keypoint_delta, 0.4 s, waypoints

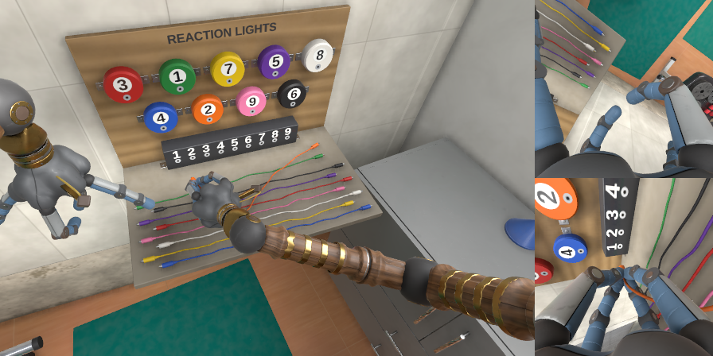R -166 731 579, -53 37 76, -43 66 -62, 1, tips 0 -10 179, 11 0 180, 0 11 179, -11 0 179. L -372 588 377, 0 100 0, 16 0 -99, 20, tips 0 19 163, 146 0 157, 0 -20 163, -146 0 157. Base. Camera 821, 3 77 64, 100 -4 0

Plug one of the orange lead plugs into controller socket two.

R463539545542492522541487532t500509495i486500492m500487492r514500492 L500501500500499505502499496t500500500i500500501m500500500r500500500 B500500500
